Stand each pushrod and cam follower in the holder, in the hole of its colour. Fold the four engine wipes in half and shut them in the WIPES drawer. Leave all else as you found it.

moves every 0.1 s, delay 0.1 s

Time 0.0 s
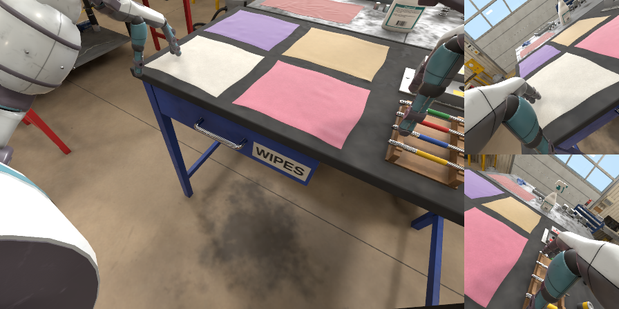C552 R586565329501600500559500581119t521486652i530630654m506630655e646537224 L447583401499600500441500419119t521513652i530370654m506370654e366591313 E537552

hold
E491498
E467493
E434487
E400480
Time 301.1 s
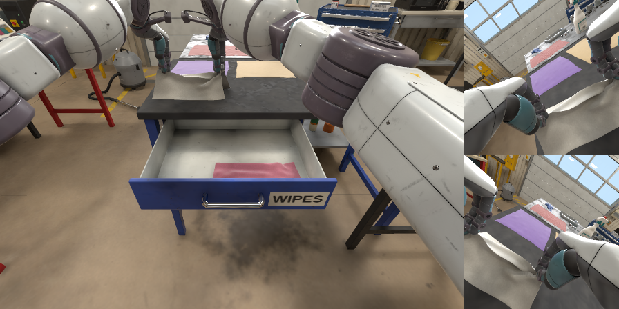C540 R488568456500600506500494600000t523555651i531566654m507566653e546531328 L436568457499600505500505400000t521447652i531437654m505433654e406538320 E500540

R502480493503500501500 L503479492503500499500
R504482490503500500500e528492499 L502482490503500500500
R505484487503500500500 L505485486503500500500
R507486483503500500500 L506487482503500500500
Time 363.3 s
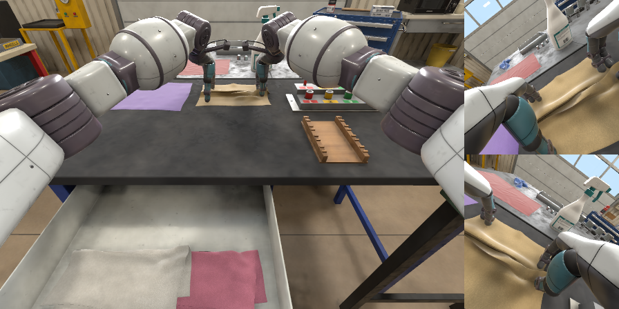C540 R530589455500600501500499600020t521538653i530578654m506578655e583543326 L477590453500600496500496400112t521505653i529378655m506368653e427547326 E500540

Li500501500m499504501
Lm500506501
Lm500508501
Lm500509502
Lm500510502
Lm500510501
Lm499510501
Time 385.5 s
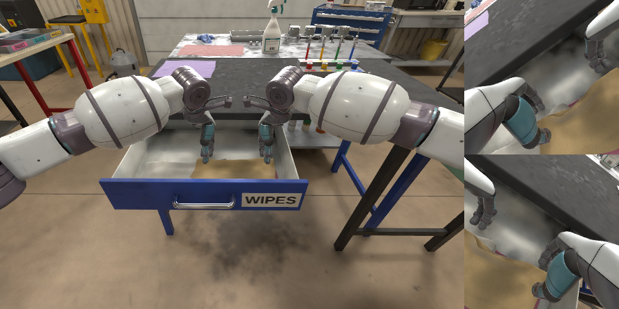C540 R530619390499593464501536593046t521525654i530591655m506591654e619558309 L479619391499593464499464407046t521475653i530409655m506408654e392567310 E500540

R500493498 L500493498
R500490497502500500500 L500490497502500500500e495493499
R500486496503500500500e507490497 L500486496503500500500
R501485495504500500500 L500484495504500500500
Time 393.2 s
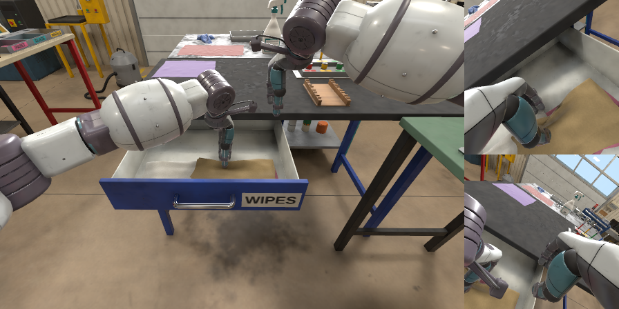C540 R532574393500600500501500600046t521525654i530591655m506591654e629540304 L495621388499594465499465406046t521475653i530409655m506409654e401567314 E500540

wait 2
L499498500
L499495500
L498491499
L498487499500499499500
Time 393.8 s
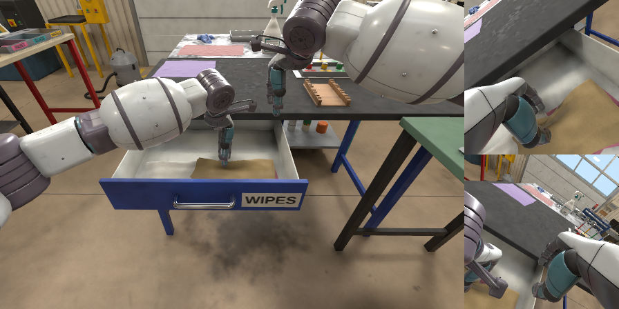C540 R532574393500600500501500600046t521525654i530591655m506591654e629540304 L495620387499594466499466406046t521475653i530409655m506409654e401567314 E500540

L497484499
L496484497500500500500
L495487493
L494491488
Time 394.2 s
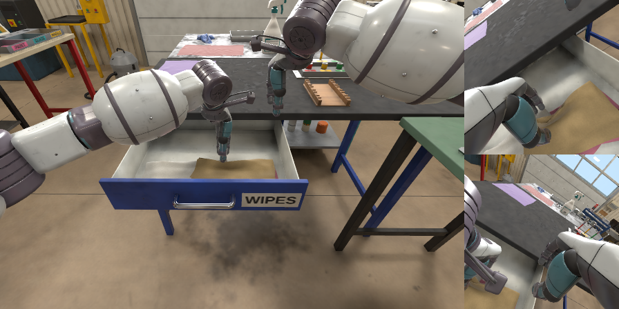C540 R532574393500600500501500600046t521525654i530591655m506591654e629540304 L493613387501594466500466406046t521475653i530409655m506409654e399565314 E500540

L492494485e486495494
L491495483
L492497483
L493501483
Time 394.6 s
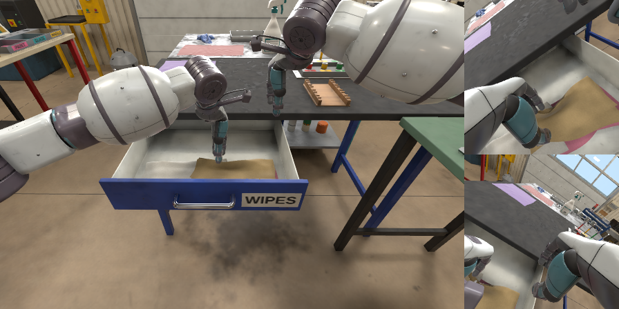C540 R532574393500600500501500600046t521525654i530591655m506591654e629540304 L490610380500594466500466406046t521475653i530409655m506409654e394563312 E500540

L494504483
L494507484
L494509486
L496511489
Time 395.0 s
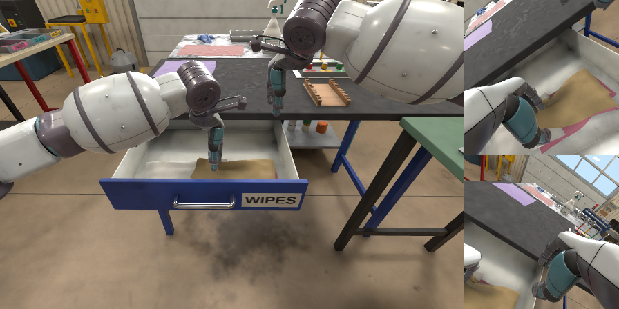C540 R532574393500600500501500600046t521525654i530591655m506591654e629540304 L487612372500594466500466406046t521475653i530409655m506409654e387566307 E500540

L497512494
L498511499
L499508501
L500505501
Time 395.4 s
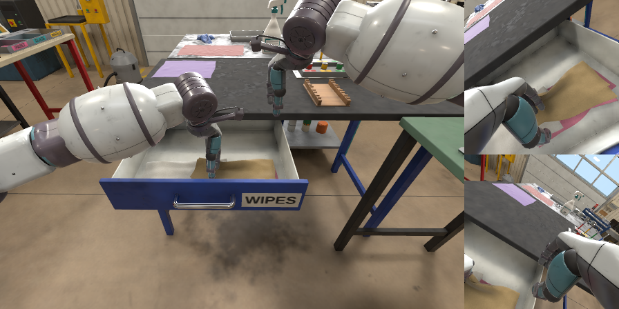C540 R532574393500600500501500600046t521525654i530591655m506591654e629540304 L486616370500594466500466406046t521475653i530409655m506409654e386568306 E500540

hold
hold
hold
L500500501
L500501502
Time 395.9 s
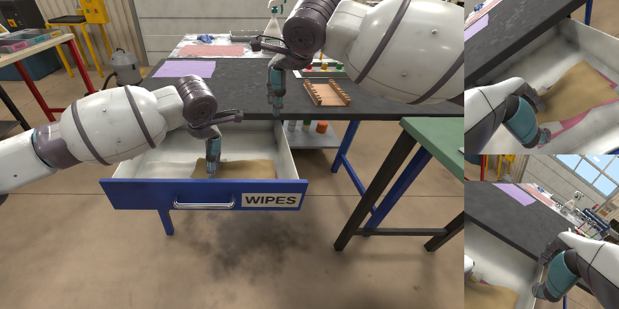C540 R532574393500600500501500600046t521525654i530591655m506591654e629540304 L486618370500594466500466406046t521475653i530409655m506409654e386568306 E500540

L500501504
L500500505e501496502
L500500506
L499500506
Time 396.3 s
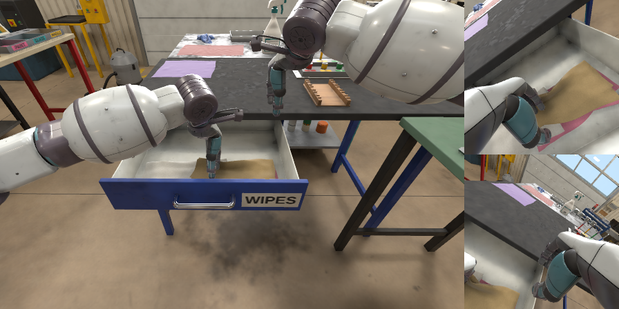C540 R532574393500600500501500600046t521525654i530591655m506591654e629540304 L486618372500594465500465406046t521475653i530409655m506409654e387567307 E500540

L499501506
L500500506
L500500506
L500500506
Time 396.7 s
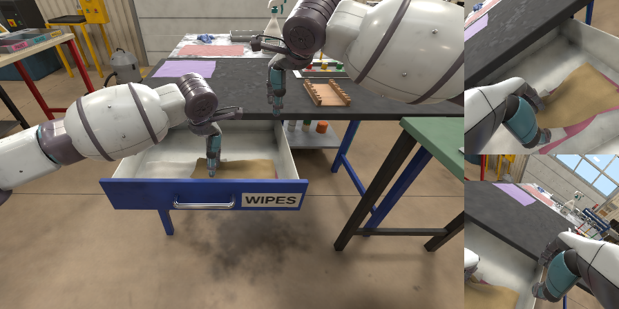C540 R532574393501600500501500600046t521525654i530591655m506591654e629540304 L486618375500594465500465406046t521475653i530409655m506409654e388567307 E500540

L500501505
L500500505
L500500506
L500500506
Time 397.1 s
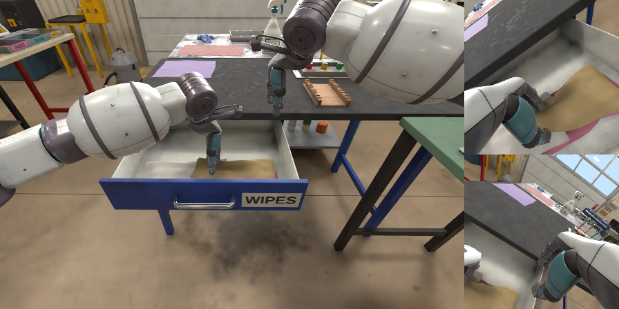C540 R532574393500600500501500600046t521525654i530591655m506591654e629540304 L486618377500594465500465406046t521475653i530409655m506409654e389567308 E500540

L500501506
L500501506501501500500
L500500505
L499500505
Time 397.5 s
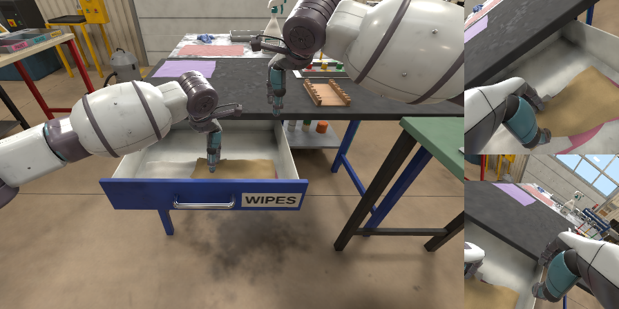C540 R532574393500600500501500600046t521525654i530591655m506591654e629540304 L486618380500594466499466406046t521475653i530409655m506409654e390567309 E500540

L499500506
L499501506
L500501505
L499501505
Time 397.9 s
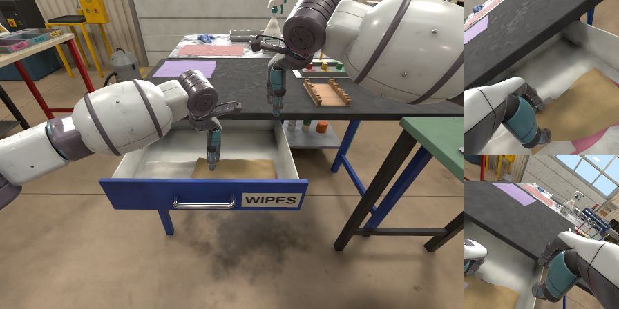C540 R532574393500600500501500600046t521525654i530591655m506591654e629540304 L485619382500594466499466406046t521475653i530409655m506409654e391567309 E500540

L499500506
L500500506
L500501506
L499501506
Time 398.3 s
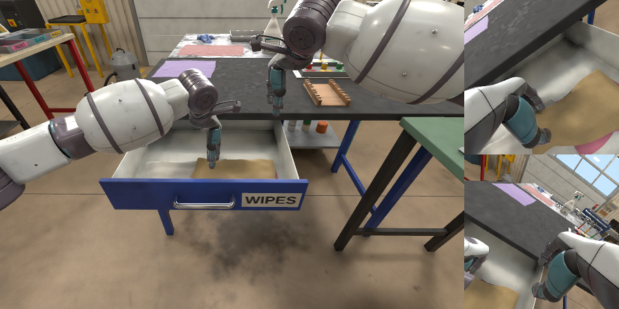C540 R532574393500600500501500600046t521525654i530591655m506591654e629540304 L485619385500594466499466406046t521475653i530409655m506409654e392567310 E500540

L499500505
L500500505
L500501505
L500501505e502496502
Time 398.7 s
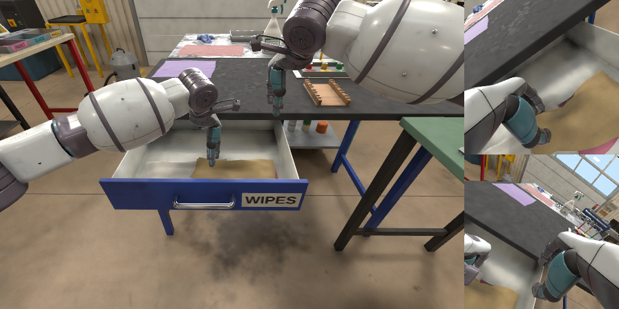C540 R532574393500600500501500600046t521525654i530591655m506591654e629540304 L485619387500594466499466406046t521475653i530409655m506409654e393567310 E500540

L499500504
hold
hold
hold
Rt500503500i500497500m500499500 L500499500t500499500i500503499m500501500
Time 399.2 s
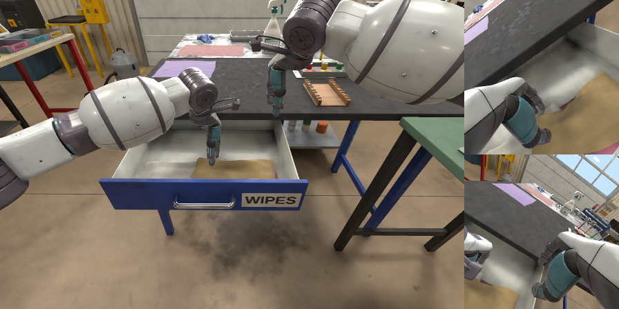C540 R532574393500600500501500600046t521525654i530591655m506591654e629540304 L484619388500594466499466406046t521475653i530409655m506409654e393566311 E500540

Rt500506500i500494500m500495500 L500496499t500495500i500506499m500504500
R500500501 L499489498502500500500i500505500
Rt500501499i500499499m500499500 L498483498503499500500m500504500
R500500502t500505499i500497499m500499500 L497477499505499500500m500501500
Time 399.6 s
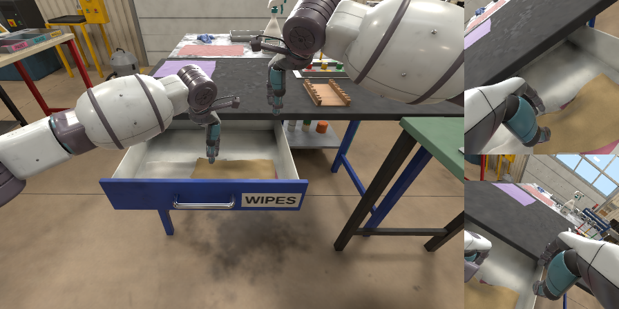C540 R532574393500600500501500600036t522530654i530586655m506587654e628540304 L484616388500595468499468405037t522471653i530414654m506412654e393566310 E500540

R500500503499500501500t500501500i500499500m500499500 L496471499506500501500t500492499i500505499m500502500
R500501504m500498500 L495465500507500501500t500499500i500501500e490484498
R499501505500500500500 L494462501509500500500t500496499i500503499e488482497
R499501507 L493461503510500500500t500503500i500498500e488483496
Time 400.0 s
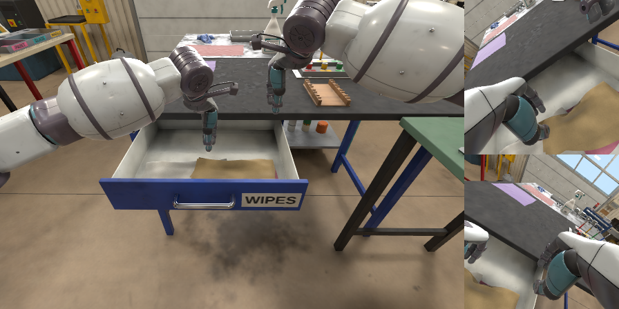C540 R532574395500600500501500600034t522531653i530585655m506586654e627540305 L482600388500598480500480402031t522467653i530417654m506415654e387559309 E500540

R499501509 L493461507509500500500i500498500e491484497
R499502514 L493464516508500500500e498485501
R499502519 L494469525507500500500t500501501e502487503
R498502524 L495473532506500500500e506488505
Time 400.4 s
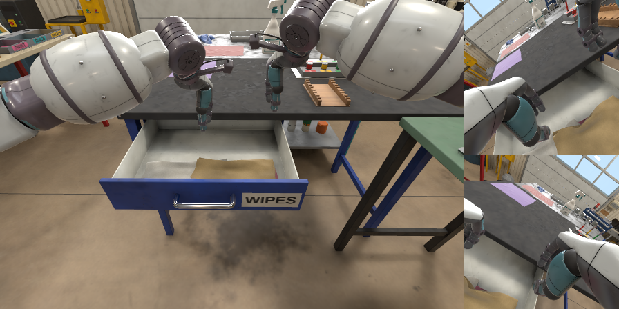C540 R532575400500600500501500600034t522531653i530585655m506586654e626540307 L479586394499600491500491400034t522469653i530415654m506415654e385554309 E500540

R497502527 L495476536506500499500e509489507
R498502532e484498511 L496482540505500500500e514491509
R499502536e481498512 L497489542503500500500e518493511
R501502540e478499513 L500496544502500500500e523495513
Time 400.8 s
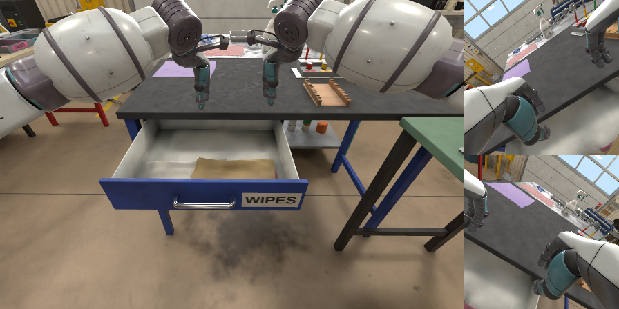C540 R531575413500600499501501600034t522531653i530585655m506586654e619540311 L477577410500600498500498400034t521469653i530415654m506415654e390549312 E500540

R501503543e475500514 L501500547e528496514
R501501544e472499514 L501502547e530496514
R501501544e470499515 L500503547e532496513
R500502543e467499514 L501503546e535495514
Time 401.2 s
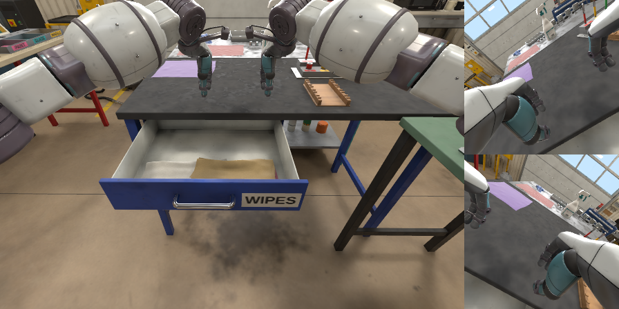C540 R531577431500600498500502600034t522531653i530585655m506586654e607539317 L477577430500600498500498400034t521469653i530415654m506415654e402546318 E500540

R500502542e465498514 L501503544e537494513
R500501537e467499511 L501502539
R501501529e472498509 L501502531
R501501519 L501501520
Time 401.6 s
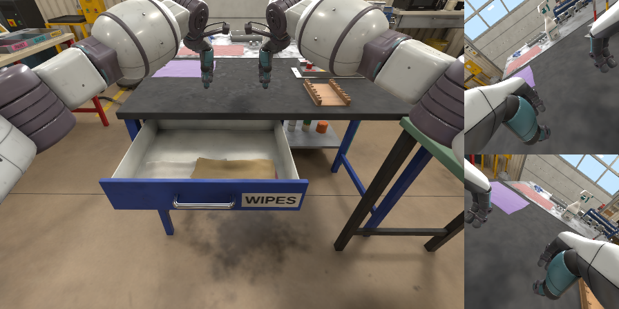C540 R531578449500600498500502600034t522531653i530585655m506586654e588538324 L477578449500600498500498400034t521469653i530415654m506415654e422542325 E500540

R500499510 L500500511
R499499504
L500500501
hold
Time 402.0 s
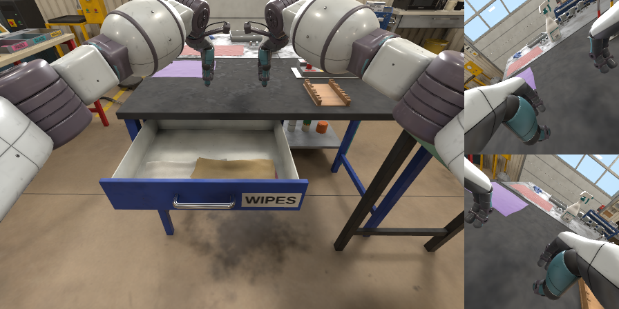C540 R531578452500600499501501600034t522531653i530585655m506586654e585538325 L477577453500600499500499400034t521469653i530415654m506415654e425542326 E500540

hold
hold
hold
B502501500
B506504500
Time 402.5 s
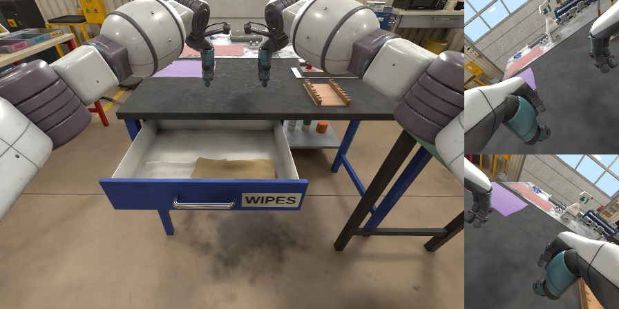C540 R531578452500600500501500600034t522531653i530585655m506586654e585538325 L477578453500600500500500400034t521469653i530415654m506415654e425542326 E500540

B512509500
B518515500
B524519500
B530523500
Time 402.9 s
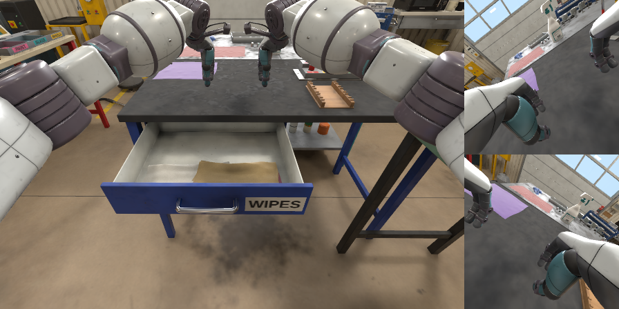C540 R531577452500600500501500600034t522531653i530585655m506586654e585538326 L477577453499600500500500400034t521469653i530415654m506415654e424542326 E500540

R500501501 B535527500
B538530500
B541533500
B544535500
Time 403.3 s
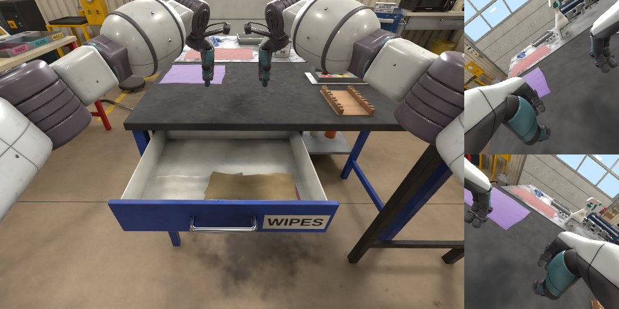C540 R531578452500600500501500600034t522531653i530585655m506586654e584538327 L477578453500600500500500400034t521469653i530415654m506415654e423542328 E500540

B546536500
B547536500
B547536500
B546536500
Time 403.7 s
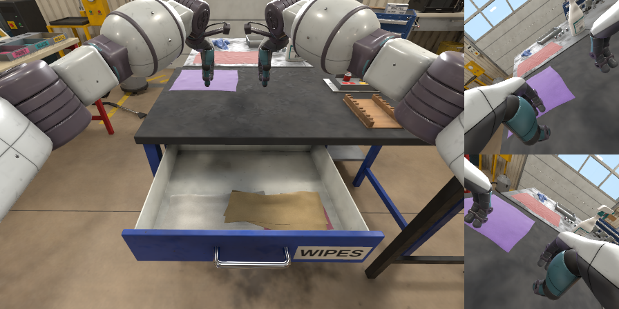C540 R531578452500600500501500600034t522531653i530585655m506586654e586538325 L477578453500600500500500400034t521469653i530415654m506415654e425542326 E500540

B545535500
B542533500
B539530500
B535527500
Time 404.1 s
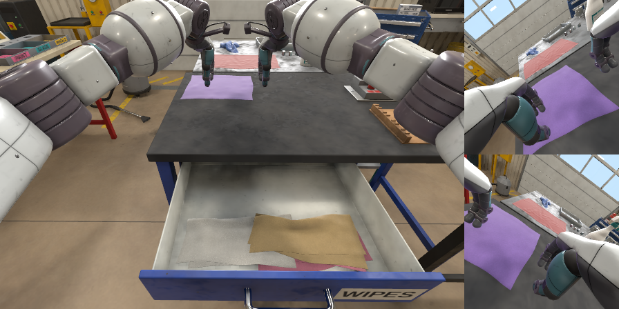C540 R531578452500600500501500600034t522531653i530585655m506586654e586538325 L477578453500600500500500400034t521469653i530415654m506415654e425542326 E500540

B530524500
B524520500
B519515500
B513510500
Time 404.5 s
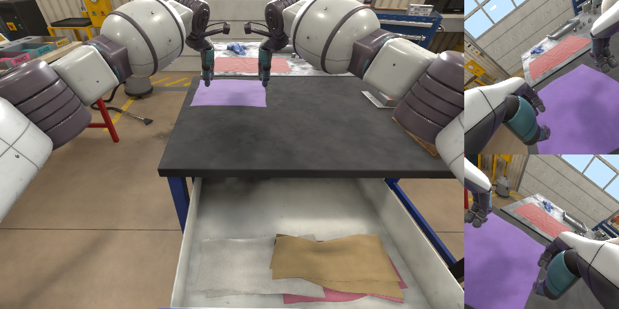C540 R531578452500600500501500600034t522531653i530585655m506586654e586538325 L477578452500600499500499400034t521469653i530415654m506415654e425542325 E500540

B507505500
hold
hold
hold
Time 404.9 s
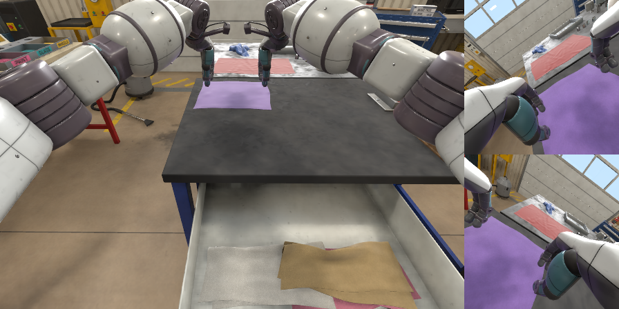C540 R531578452500600500501500600034t522531653i530585655m506586654e586538325 L477578452500600499500499400034t521469653i530415654m506415654e425542325 E500540

hold
hold
hold
hold
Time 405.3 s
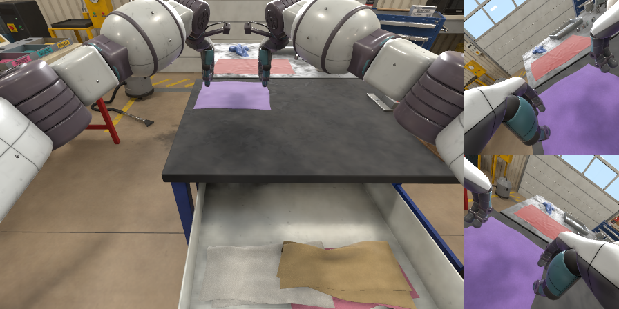C540 R531578452500600500501500600034t522531653i530585655m506586654e586538325 L477578453500600500500500400034t521469653i530415654m506415654e425542326 E500540

hold
R500501500 L500501500
R500504501 L500504501
R500508502 L500508503
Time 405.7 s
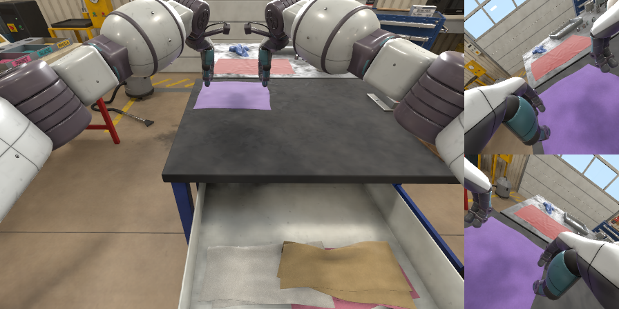C540 R531578452500600500501500600034t522531653i530585655m506586654e586538325 L477578453500600500500500400034t521469653i530415654m506415654e425542326 E500540

R499512503 L499512504
R499514504501500500500 L499514505
R499514503 L500515505501501500500
R500513502 L501513503
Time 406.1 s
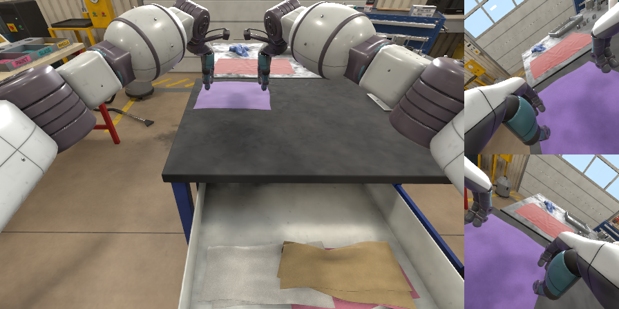C540 R531582453500600500501500600034t522531653i530585655m506586654e585541325 L477582454500600500500500400034t521469653i530415654m506415654e427544326 E500540

R500512501 L500511501
R499509500 L500508501
R499506500 L500507500
R500504500 L500505500
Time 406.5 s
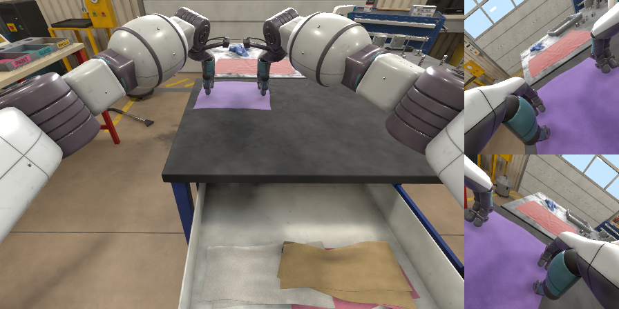C540 R531588454500600500501500600034t522531653i530585655m506586654e584543325 L477587455500600500499500400034t521469653i530415654m506415654e427547326 E500540

hold
R500501500
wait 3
R500501500 L500501500
R500502500 L500502500
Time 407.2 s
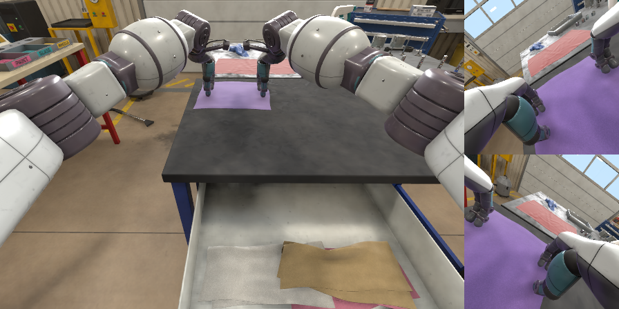C540 R531589454500600501501499600034t522531653i530585655m506586654e584544325 L477589455500600501499500400034t521469653i530415654m506415654e427547326 E500540

R500503500 L500503500
R500503500 L500503500
R500503500 L500503500
R500503500 L500503500
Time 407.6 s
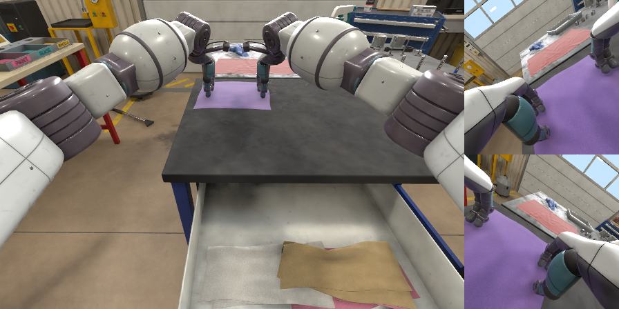C540 R531590454500600501501499600034t522531653i530585655m506586654e584545325 L477590455500600500499500400034t521469653i530415654m506415654e427548326 E500540

R500504500 L500503500
hold
L500504501
Rt500499500 Lt500501500
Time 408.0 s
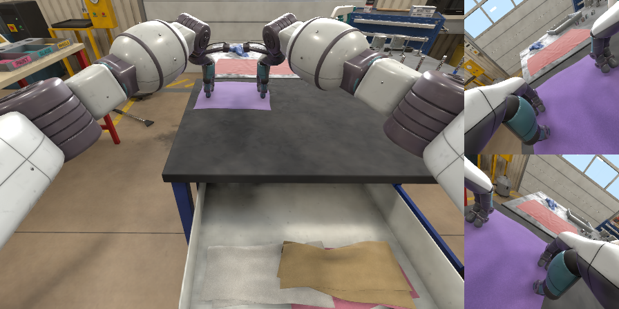C540 R531590454500600501501499600033t522532653i530585655m506586654e584545326 L477590455500600500499500400033t521468653i530415654m506415654e427549326 E500540

hold
R500505501
Rt499498500 Lt500501500
Ri500501500
Lt500502500
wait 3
L500504501499500500500
hold
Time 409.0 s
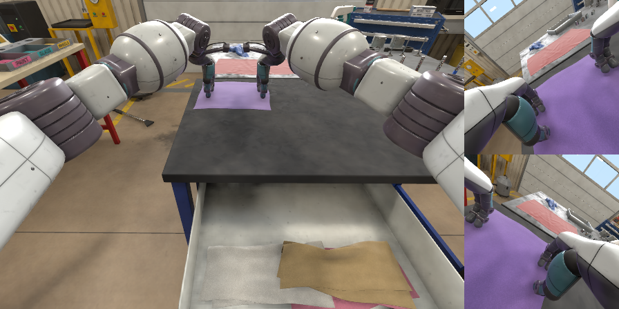C540 R531590454500600501501499600034t521531653i530585655m506585654e584545326 L477590455500600500499500400034t521469653i530415654m506415654e427548326 E500540

Rt500498501m500499501
Lt499502501m500500501
L500505500
hold
L500505501
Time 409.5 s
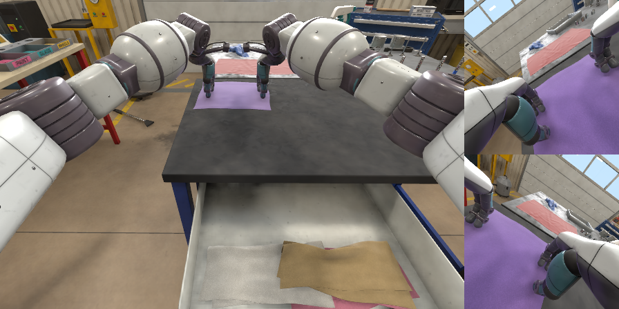C540 R531590454500600501501499600034t521531653i530585655m506585655e584545326 L477590455500600500499500400033t521469653i530415654m506415655e428548326 E500540

hold
R500505501499500500500 Lm500499500
Rt499497500m500500499
R500505500
